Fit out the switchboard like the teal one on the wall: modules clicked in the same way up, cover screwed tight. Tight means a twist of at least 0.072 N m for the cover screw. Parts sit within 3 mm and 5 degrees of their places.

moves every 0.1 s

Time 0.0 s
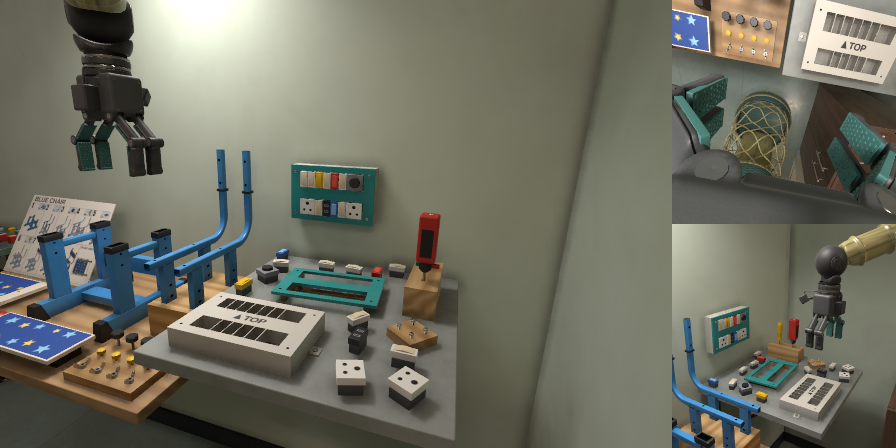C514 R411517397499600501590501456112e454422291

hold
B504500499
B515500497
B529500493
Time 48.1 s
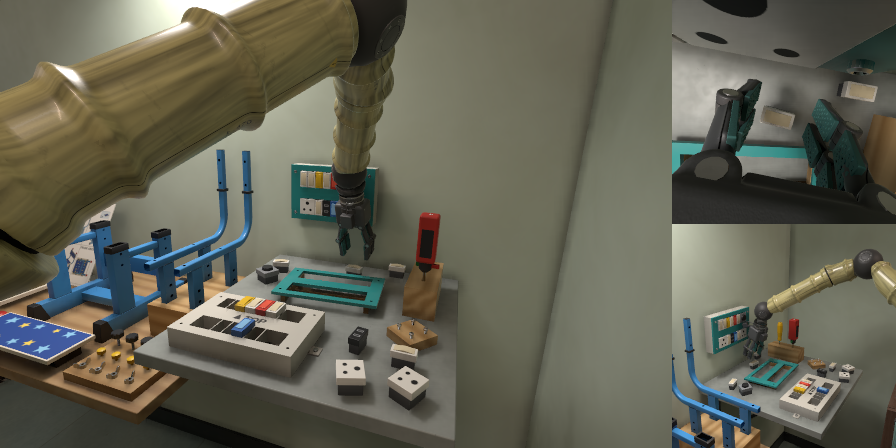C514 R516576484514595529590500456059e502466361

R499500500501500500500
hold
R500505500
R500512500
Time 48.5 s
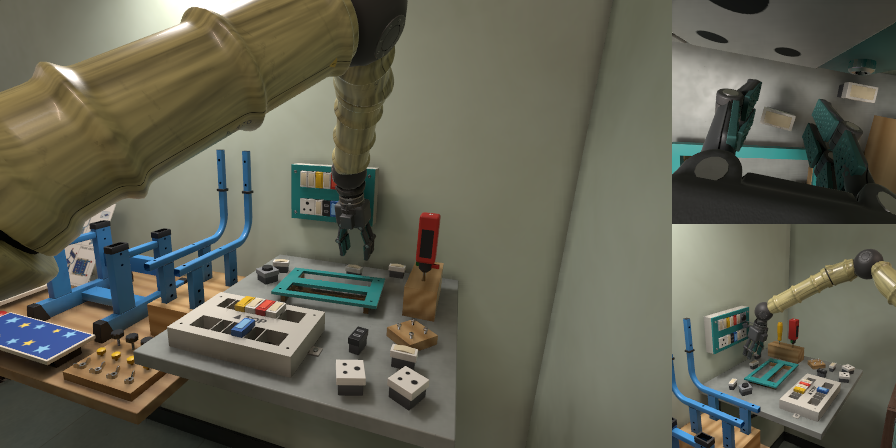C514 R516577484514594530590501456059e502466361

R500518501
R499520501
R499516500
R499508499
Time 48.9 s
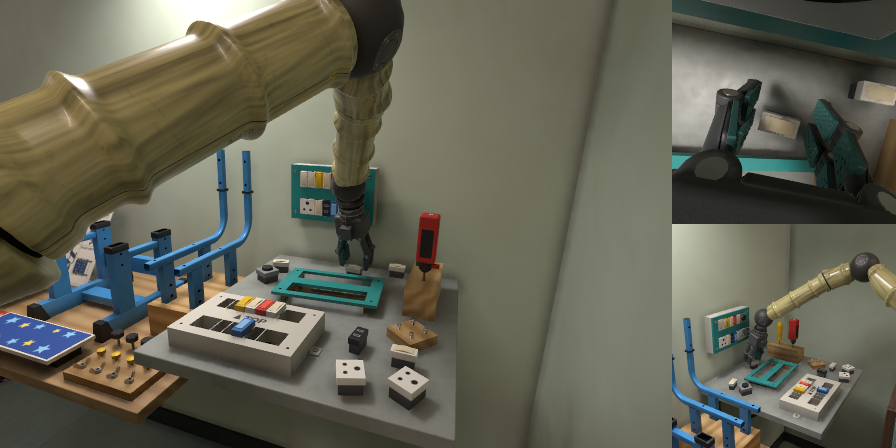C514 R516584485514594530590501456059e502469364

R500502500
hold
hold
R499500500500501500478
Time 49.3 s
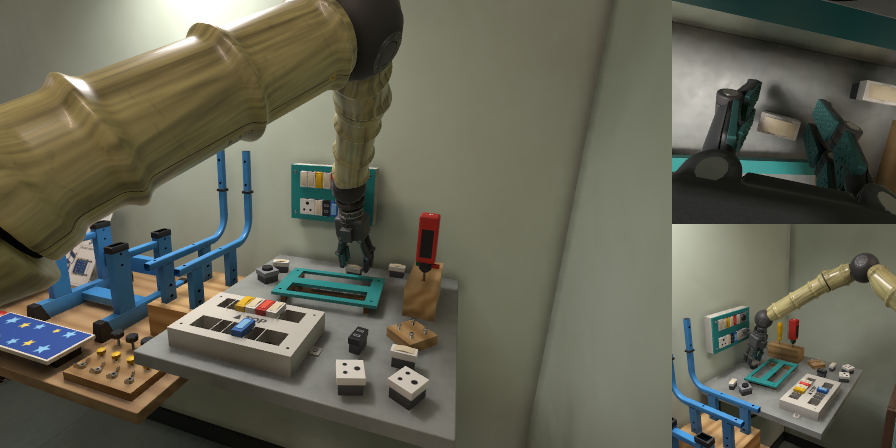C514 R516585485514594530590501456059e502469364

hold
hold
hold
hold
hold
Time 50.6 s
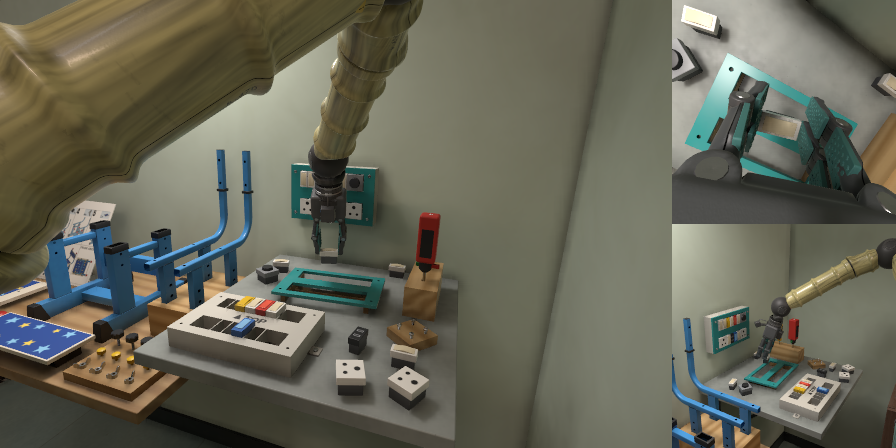C514 R494567463500594534600499501044e509455340

R452500460499465501500e527512465
R453500460499465501500e525515469
R453501460500465501500e523517473
R452501459500465501500e521518477
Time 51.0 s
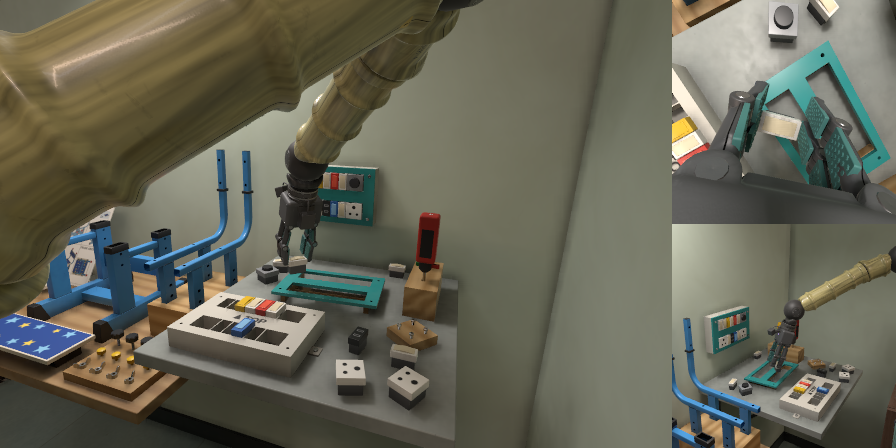C514 R477567448486594531590499544044e519460327

R453501459499466500500e518519482
R453501460499466500500e516519487
R453502460499466501500e513518492
R457504463499468501500e510515497
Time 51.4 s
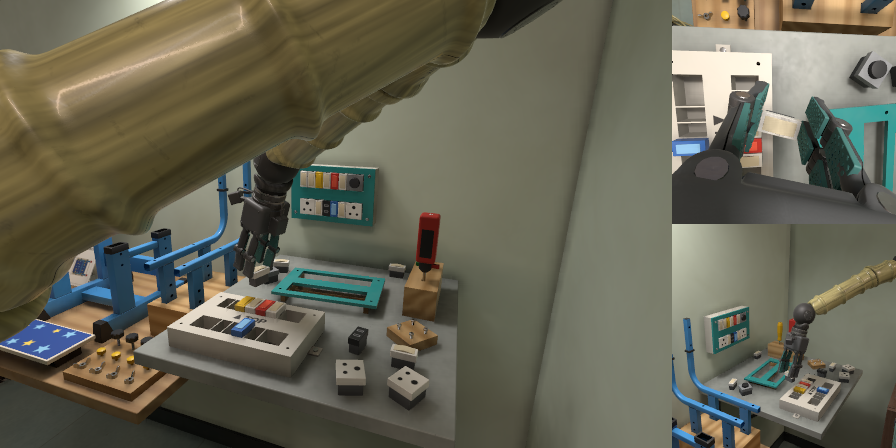C514 R457567430474594520558498582044e525467321

R466508470499475501500e507514502
R476511480499482501500
R488508490500490501500
R496504497500497500500
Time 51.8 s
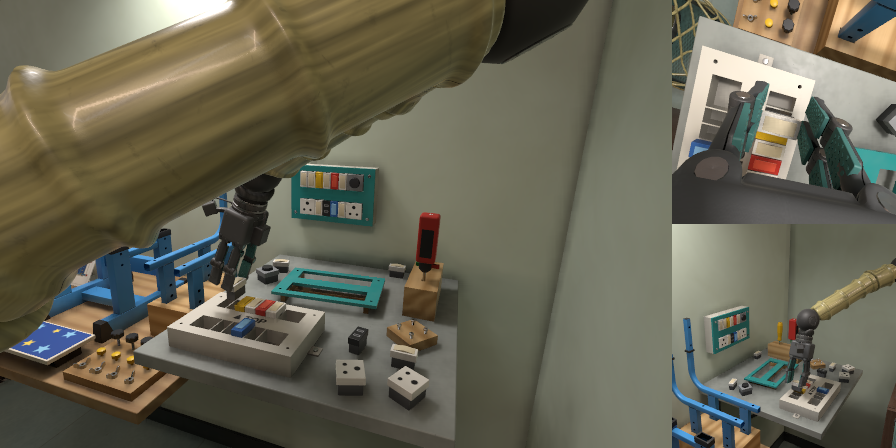C514 R446571421469594512533499594044e527471322

hold
hold
hold
hold
R499504500
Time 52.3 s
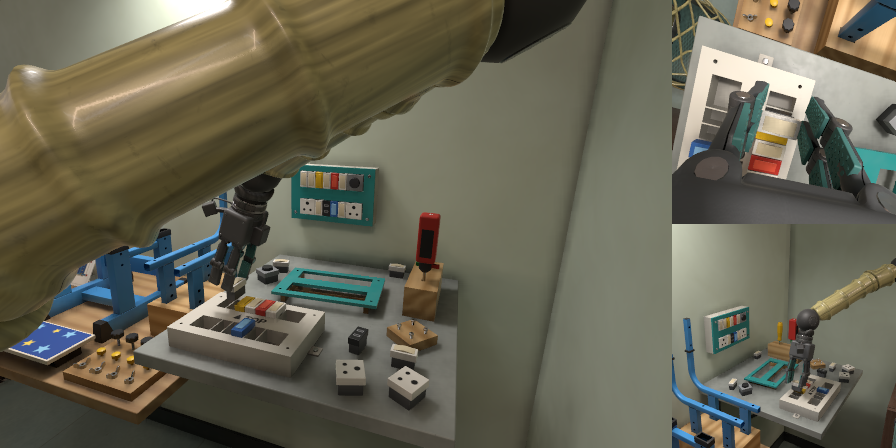C514 R446571421469594512534499594044e527471322

R499509500
R499512500
R500513499
R500514500
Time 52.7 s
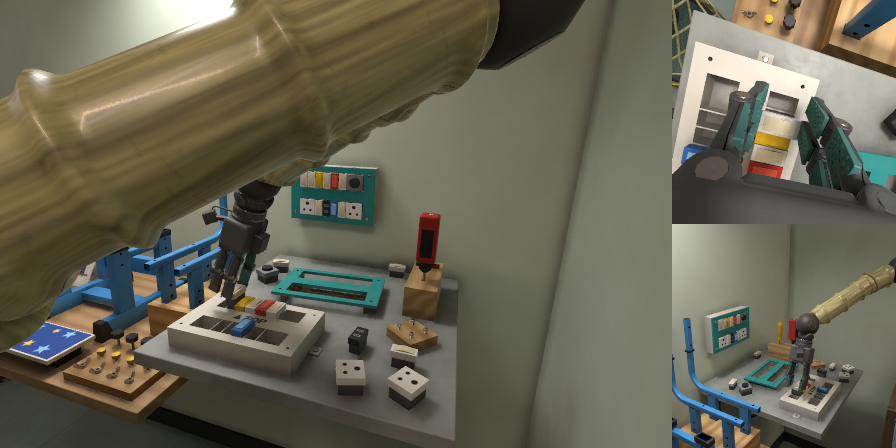C514 R446575421469594512534499594044e527472324

R499515500
R499517500e501508508
R499517500
R499515501
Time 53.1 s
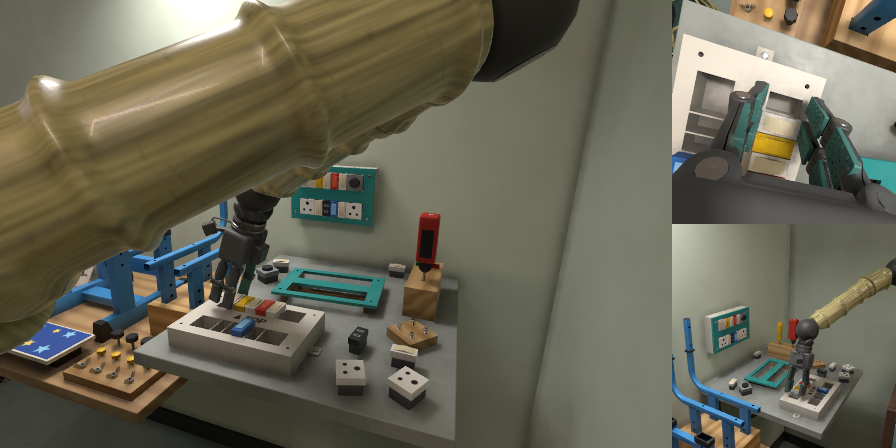C514 R446580421469594512533499594044e527474326

hold
R499507500
R500502500
R500501500
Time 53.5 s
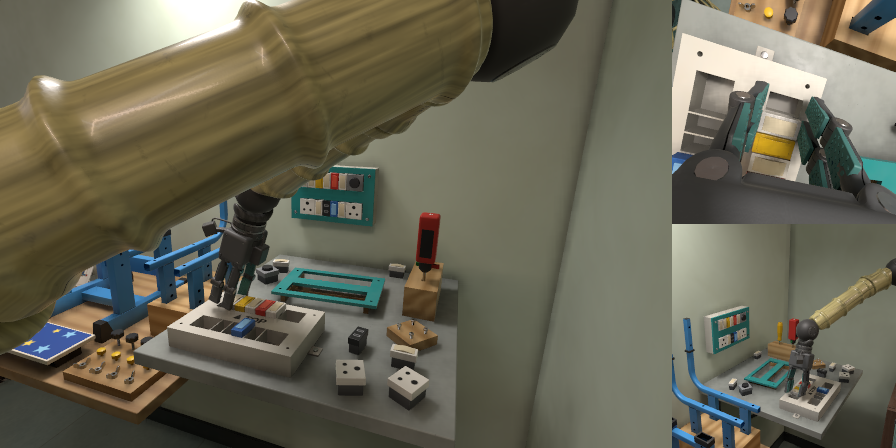C514 R446580421469594512534499594044e527474326

hold
R500501500
hold
R500501500500500501510
hold
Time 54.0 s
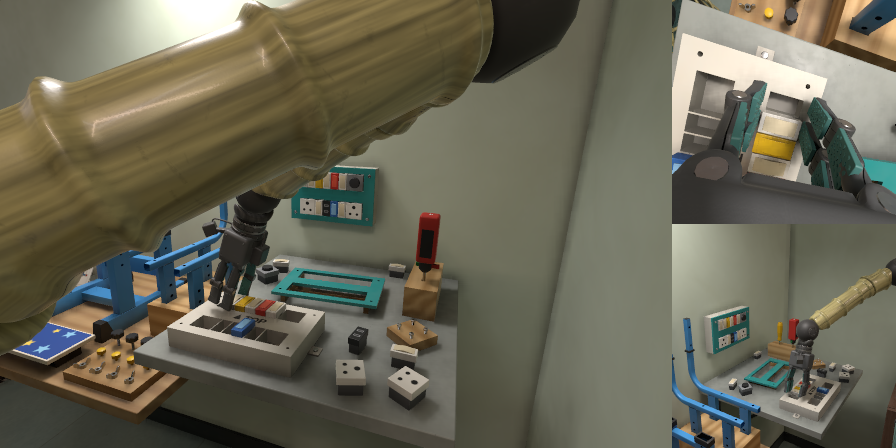C514 R446581421469594512534499594054e527474326

hold
hold
R500497501
R501485504500502499500
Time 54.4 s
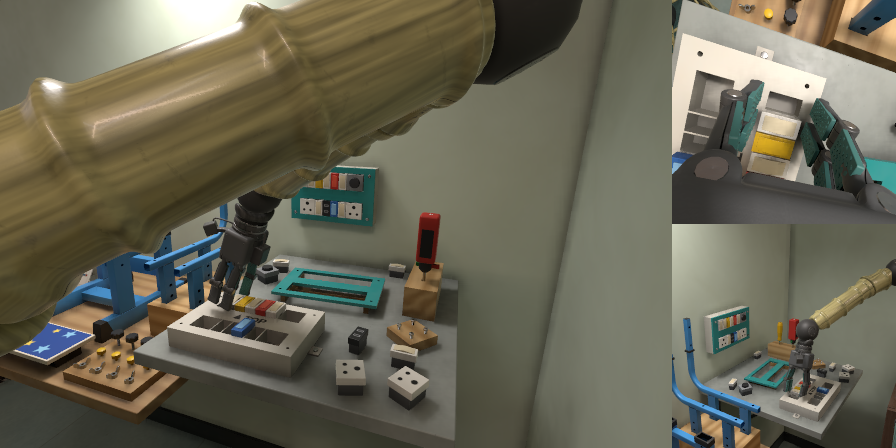C514 R446580421469594512534499594054e527474326

R502475511499505498504
R506480531498515496500e482479517
R511493552496526494500e471476537
R514499563495531493500e462475549
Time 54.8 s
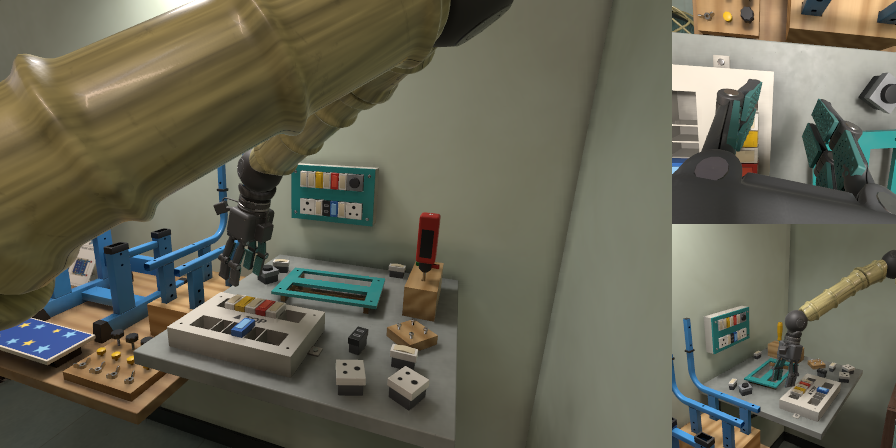C514 R450573437478596515558500582058e520466333

R514500563495531493500
R514499563495532494500
R515500563494532495500e457492553
R515501563493531495500e459502553
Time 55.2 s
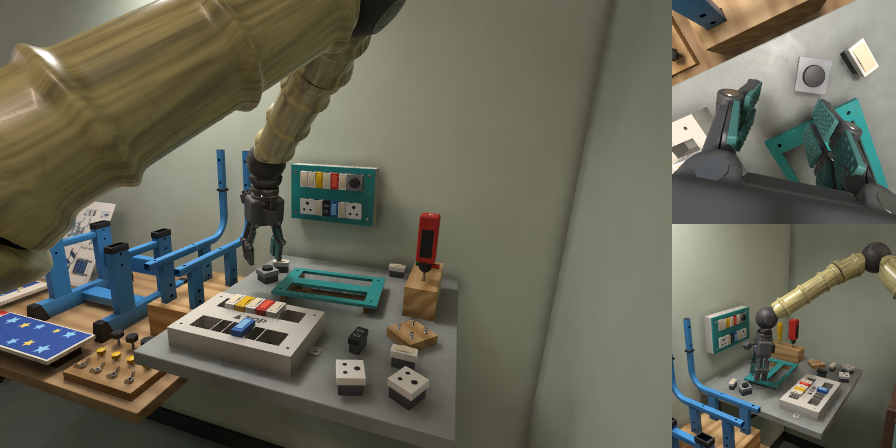C514 R455573460491599513586501552058e502459355

R514501563493531496500e459509553
R513502561494531497500e460516552
R513506558494530498500e463523550
R510512545495523499500e472526541
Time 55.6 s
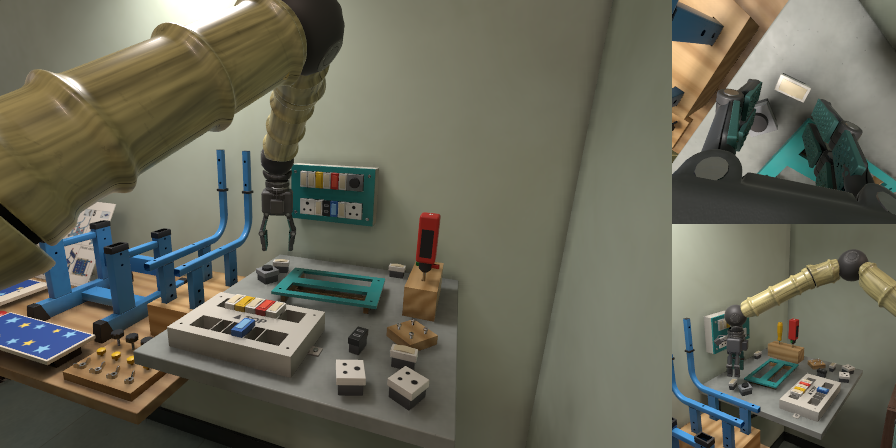C514 R462575489499600503600501505058e486466377

R506515530497515499500e482523528
R503510514499508499500
hold
R500500500
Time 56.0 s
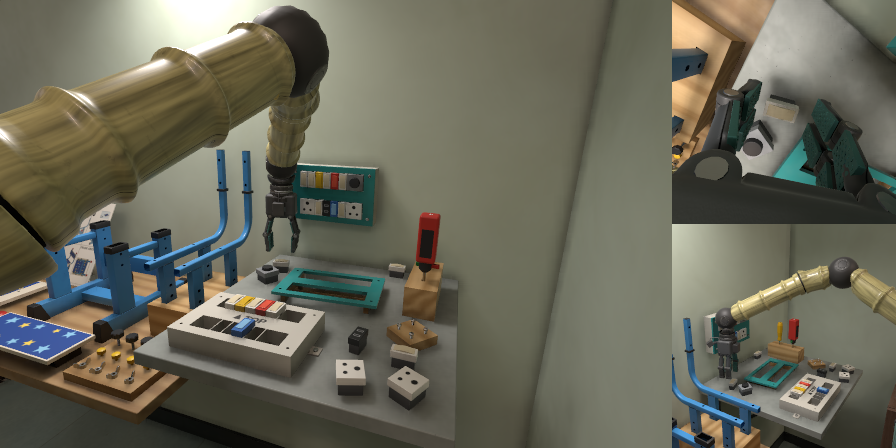C514 R463578495499600501600501495058e481473385

R500501499
hold
hold
R500507500
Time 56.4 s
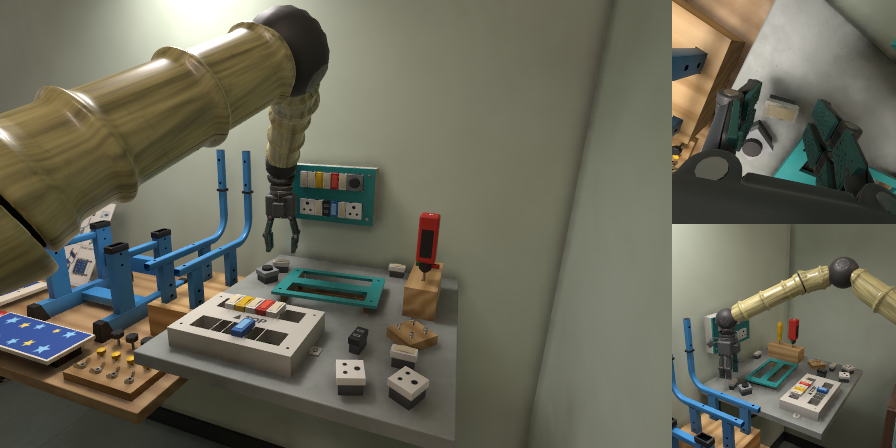C514 R463578495500600501600501495058e481473385

R500516500
R500521500
R500519500
R500512500
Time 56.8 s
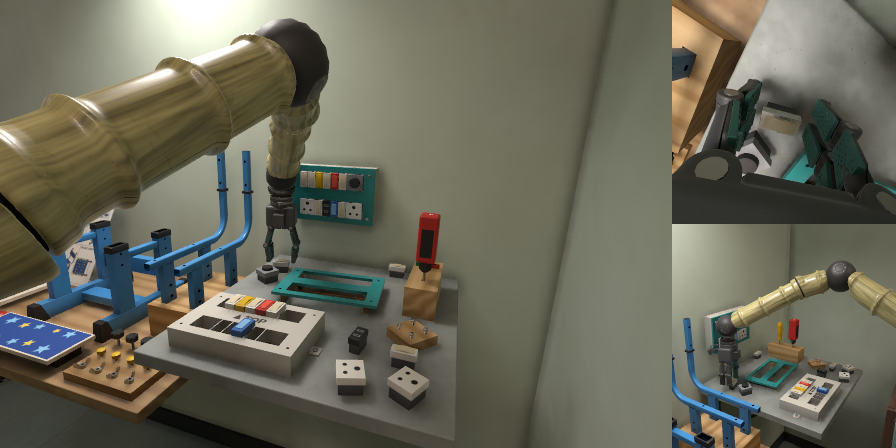C514 R463587495499600501600501495058e481476387

hold
hold
R500500499500500500478
hold
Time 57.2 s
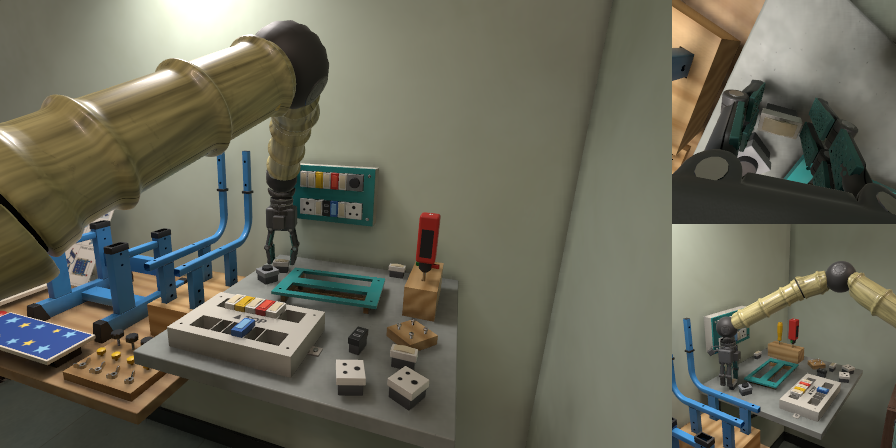C514 R463587494499600501600501495044e481477387

hold
hold
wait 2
R499485500
R499470498500498500500e501485491
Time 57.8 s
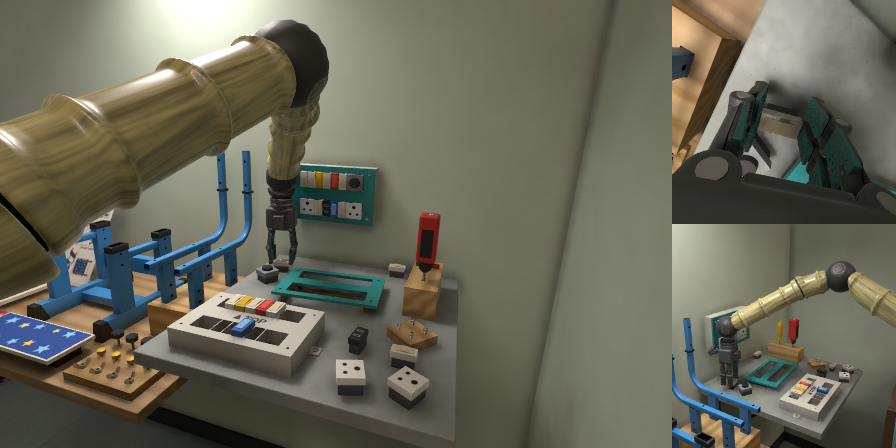C514 R463587494499600501600501495044e480476386

R496458488500493500500e506476482
R492458475500487500500e510470474
R487471460500480500500e515470468
R482487449499474500500e520475465
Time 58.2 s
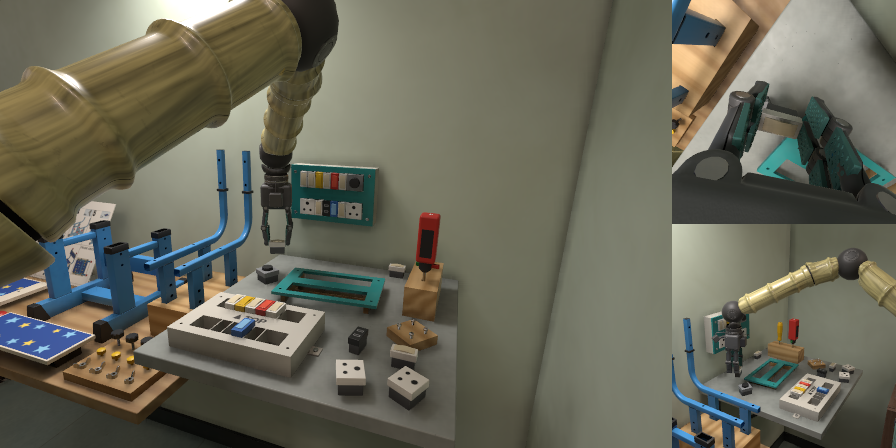C514 R460569484500600502599500513044e485464376

R481497444499471500500e522480465
R481499443499471500500e522484466
R481500443499471500500e522488466
R481500443499470500500e521490467
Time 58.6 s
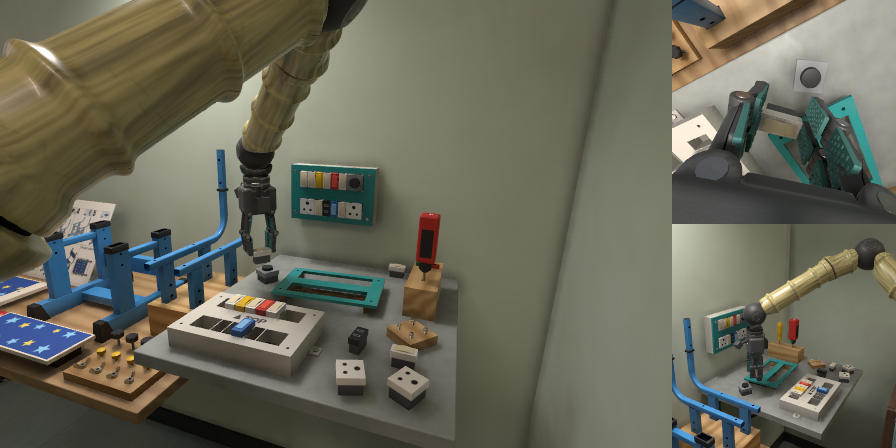C514 R452568460500600502585499553044e494456361

R481501443499470501500e520493469
R481501443499471501500e519494470
R481502444499471500500e518497472
R482504448499473500500e516499475
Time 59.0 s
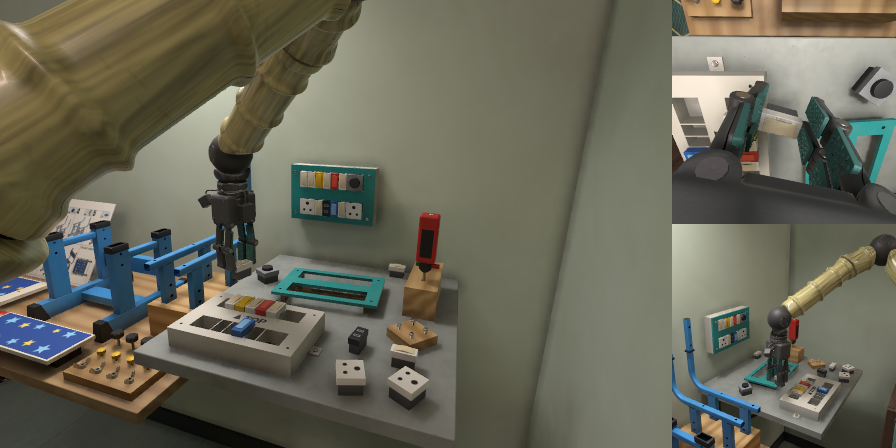C514 R444569436500600502554498584044e502452347

R486508459498479500500e512502484
R490510473499486500500
R495508486499492501500
hold
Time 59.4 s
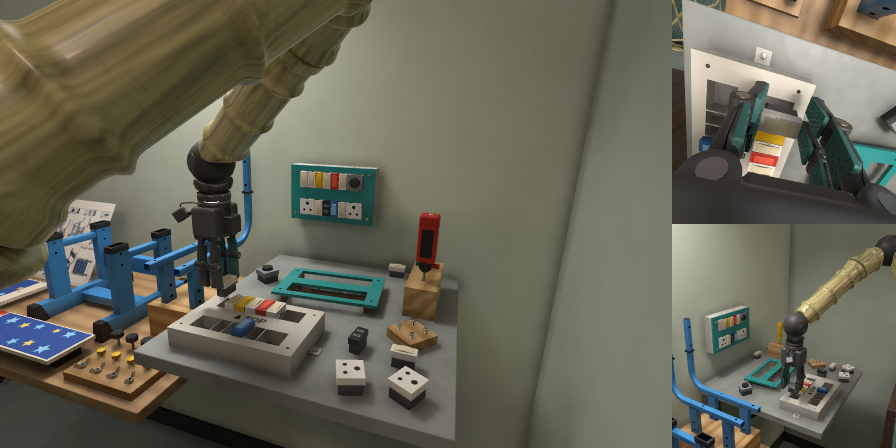C514 R440572424500600502534499594044e505453342

hold
hold
R499505500
R499510500
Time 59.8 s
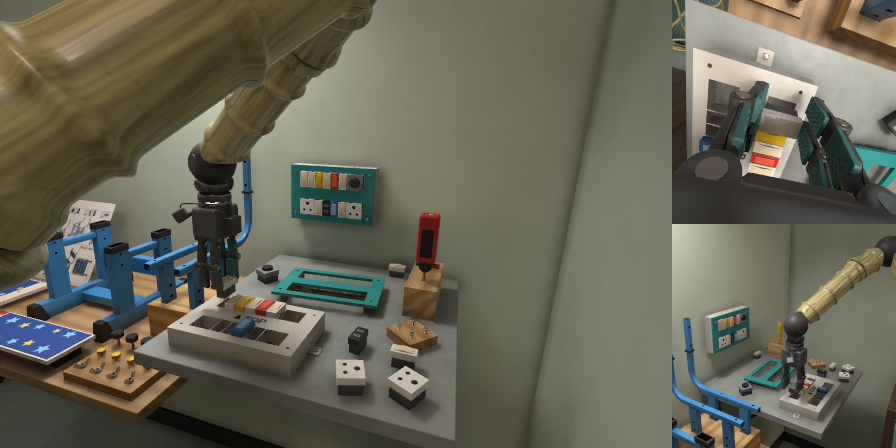C514 R440572423499600501533499594044e506453343

R500513500
R500513500
R500514500
R500515500e500506508
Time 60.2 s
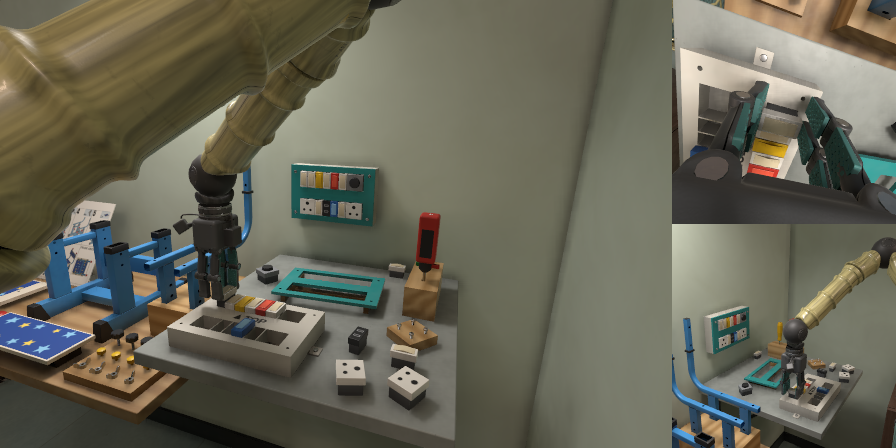C514 R440578423499600501533500594044e505455346

R500516500e500507508
R500518500e500508509
R500516499e501507507
R500511499500500500500e501505504
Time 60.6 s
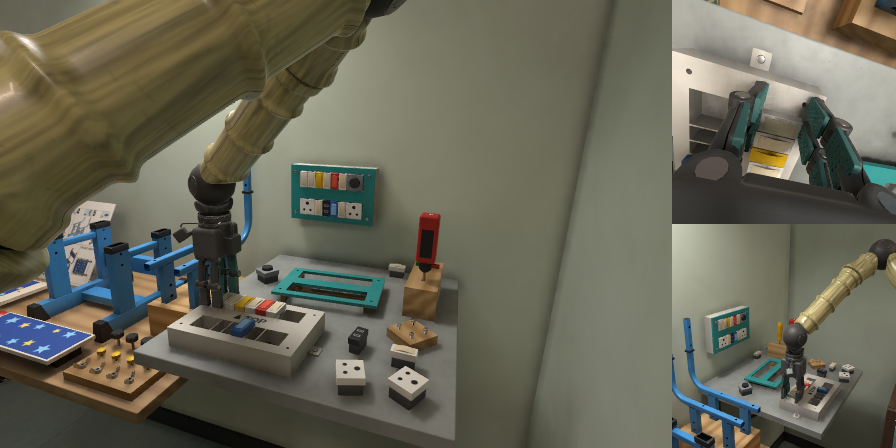C514 R439582423500600501533499594044e505456348

R501507499
R501502499
R501501499
hold
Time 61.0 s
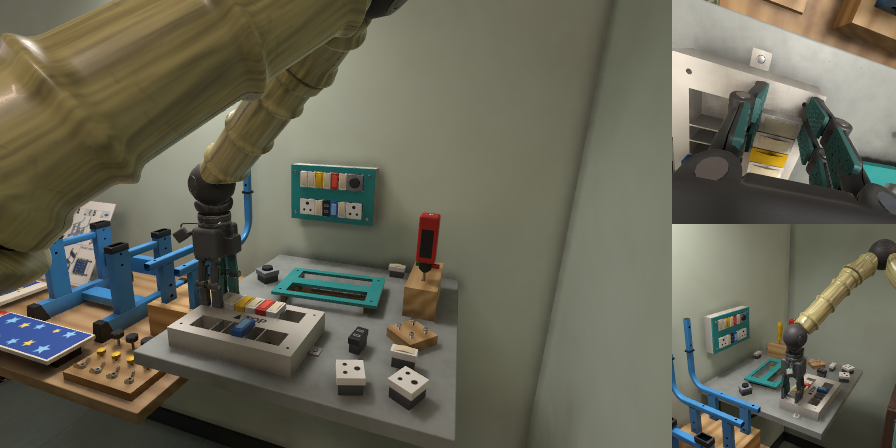C514 R439582423500600501533499594044e505456348

hold
R500500500
hold
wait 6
R500500500500500500510
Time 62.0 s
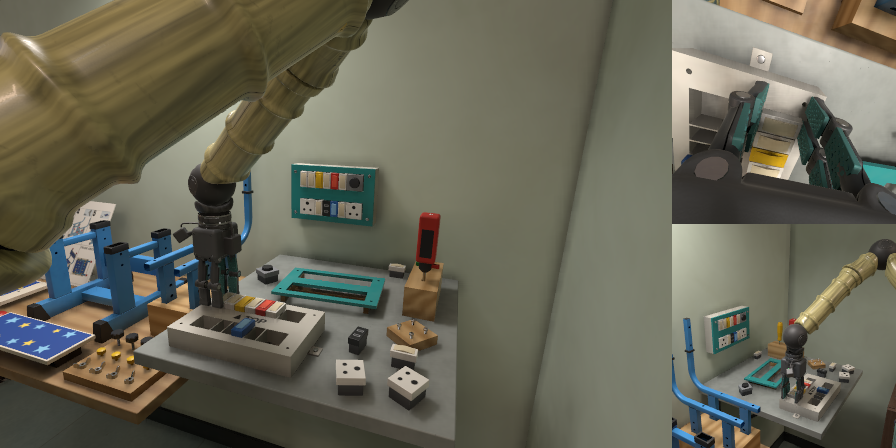C514 R439582423499600501533499594044e505456348

hold
hold
hold
R499497500
R500485501500501500500
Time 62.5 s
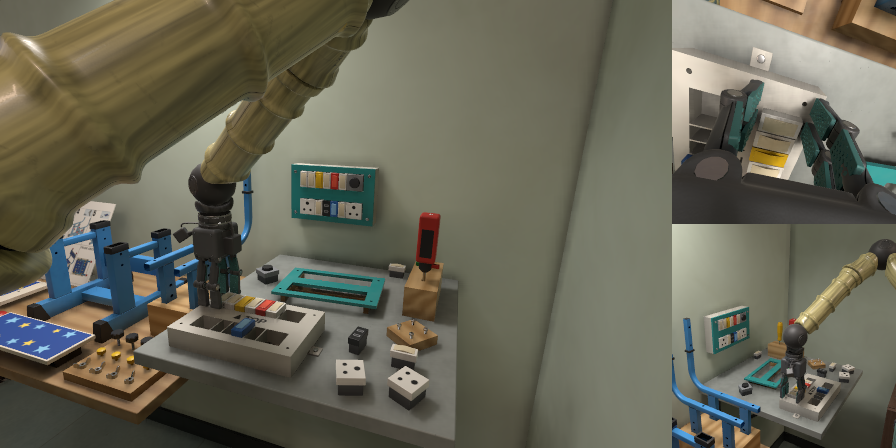C514 R439582423499600501533499594054e505456348

R503476506500502500504
R509478524500507500500e498497500
R514487542499513500500e495505514
R517495554499516500500e491509524
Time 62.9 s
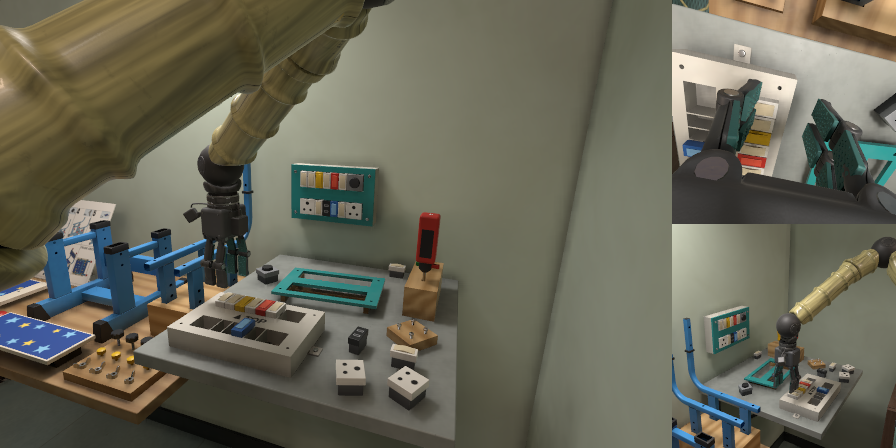C514 R443573433499600501543500590058e504455348

R518499556500516500500e488510527
R518500555501517500500e487512529
R518501555501517500500e486513530
R518504554501516499500e486515530
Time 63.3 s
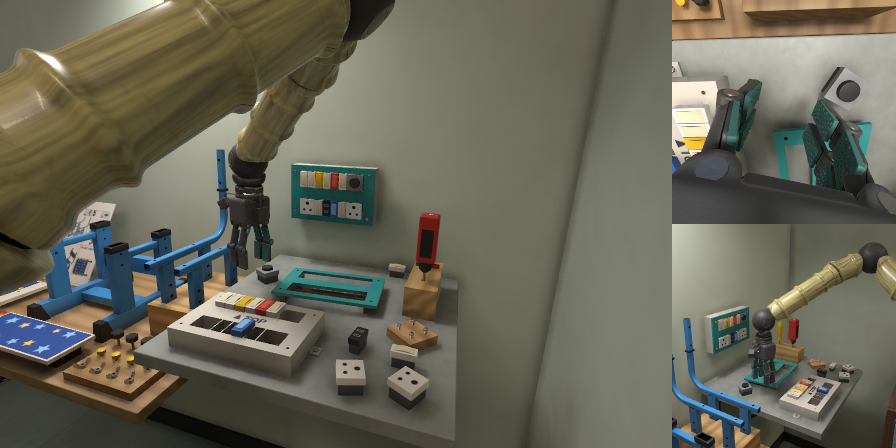C514 R451573456499600500564501577058e498461360

R517507549501515499500
R512511536501511500500
R507513522501507500500
R504509510
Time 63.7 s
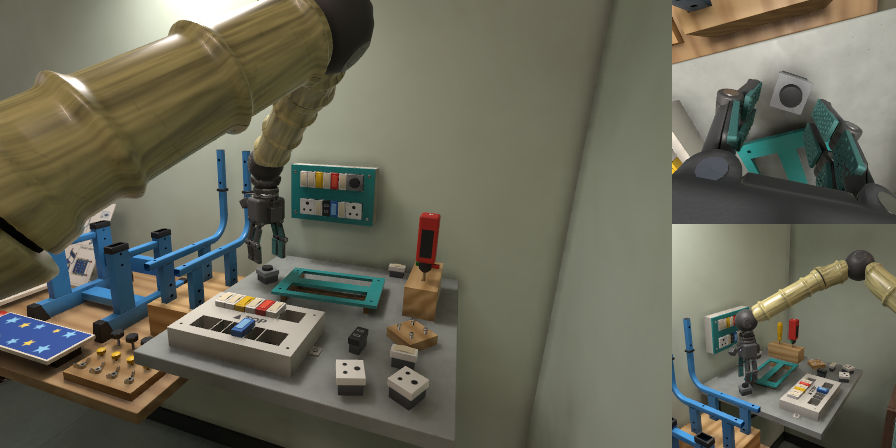C514 R456577473499600500576501565058e494467371

hold
hold
hold
R499508500
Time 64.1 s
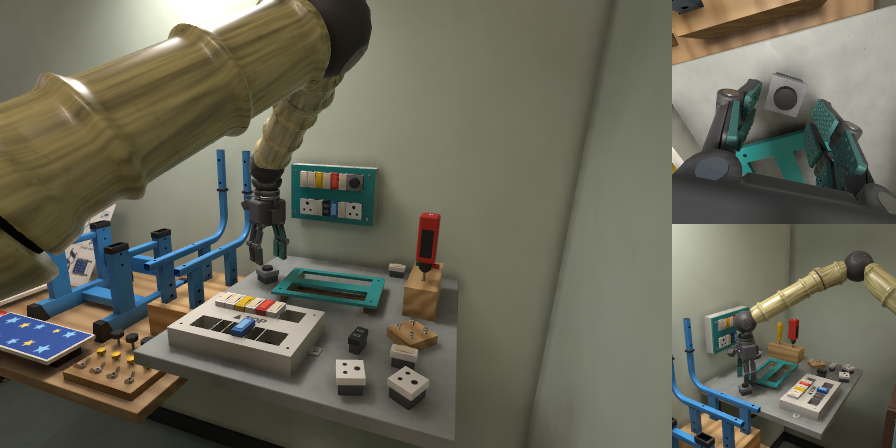C514 R457578473499600501576500565058e494468371

R499516501
R499520501e501510507
R500519500e501510506
R500513499e501507504
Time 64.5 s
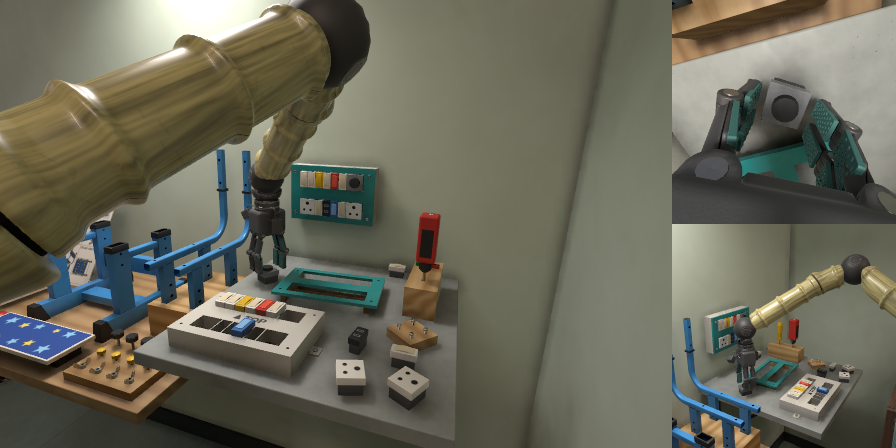C514 R456586474499600501576500565058e494471374

R500505500e500503502
Re500500501
hold
R500500500500501499478
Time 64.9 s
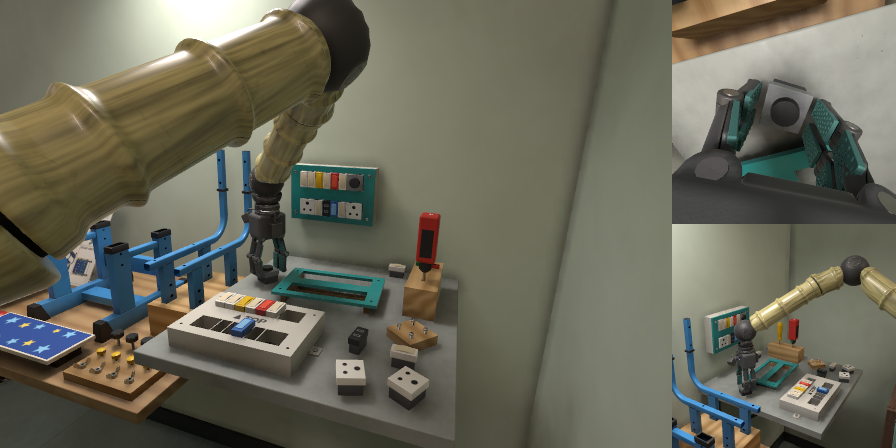C514 R456587474499600501576500565058e494472374

hold
R499499500500500500500
hold
hold
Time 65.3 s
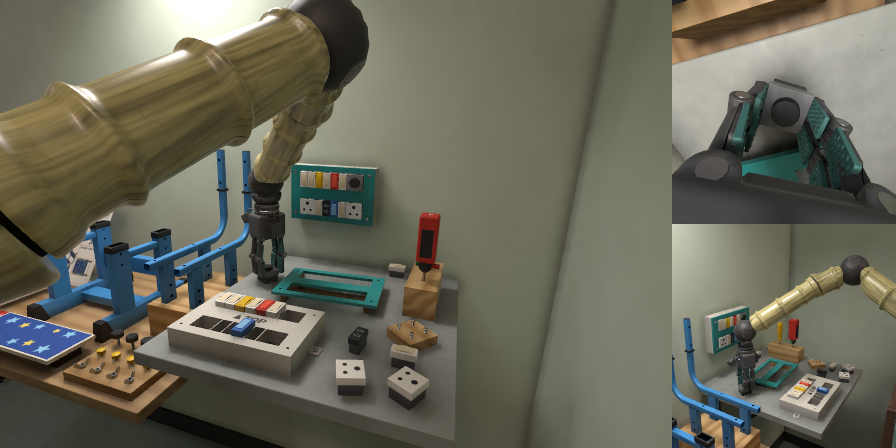C514 R456587474500600501576500565044e493472374

hold
hold
R500484499
R501467496500499500500e502485487
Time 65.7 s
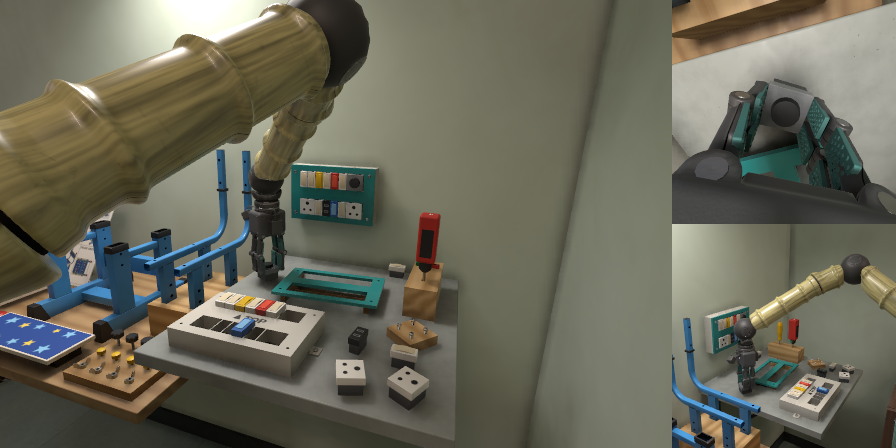C514 R457583474500600501576500565044e493470373

R505456484500496500500e510479474
R511459469500493500500e517477463
R517472454500490500500e525480455
R520489444499487500500
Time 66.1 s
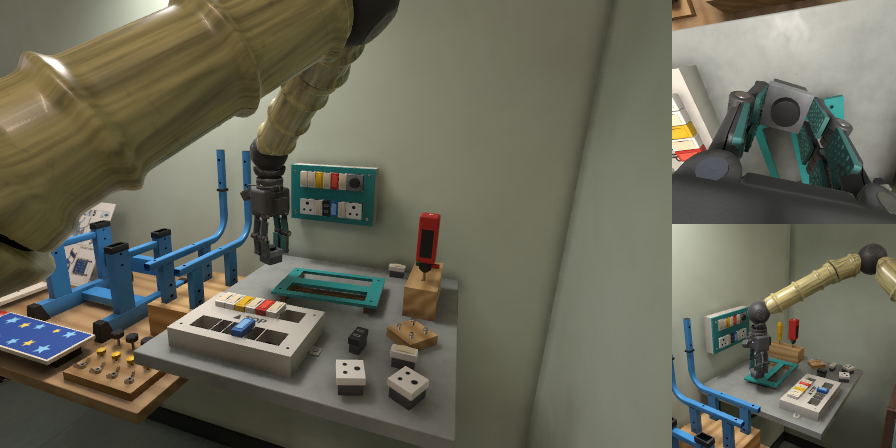C514 R461569462500600502570499572044e500461359

R522498440499486500500
R522500440499486500500e532497447
R522501439499486500500
R522502438499485500500
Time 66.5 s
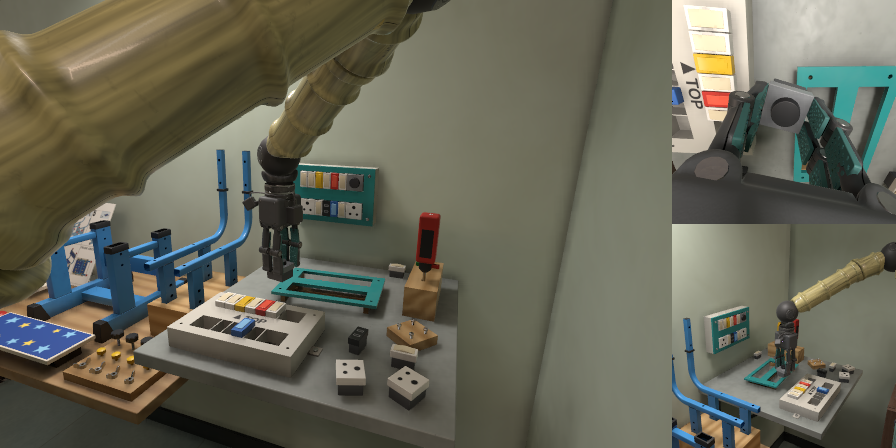C514 R472569433500600502551498586044e514458336

R521502440499486500500e527506442
R520504443499487500500
R516508455499489500500
R511510468498492500500
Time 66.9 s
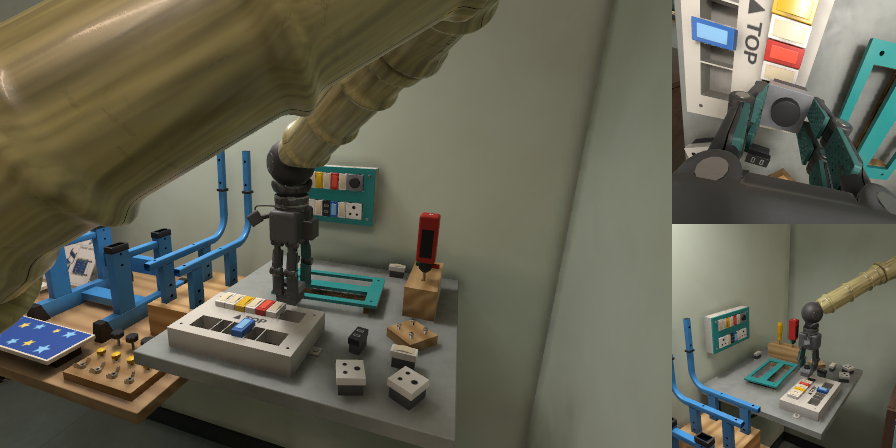C514 R479571411499600502535498594044e524461313

R505508484498496500500
hold
hold
hold
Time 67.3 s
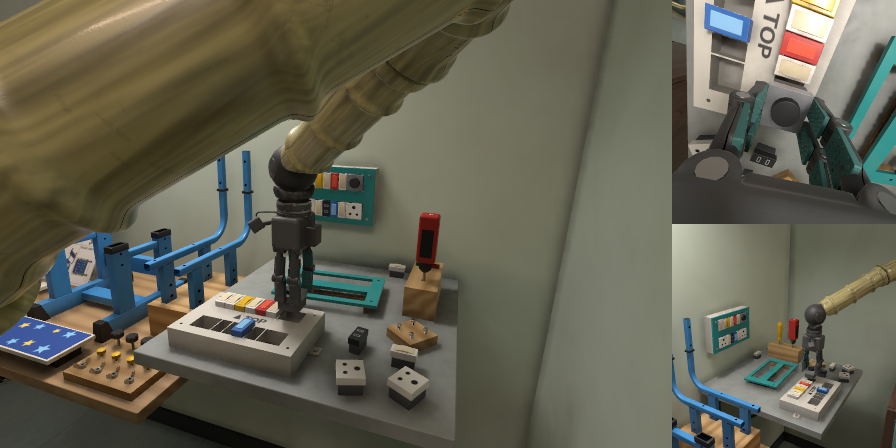C514 R480572409499600501533500594044e525463309

R500505500
R500509500
R500512500e504507503
R500513500
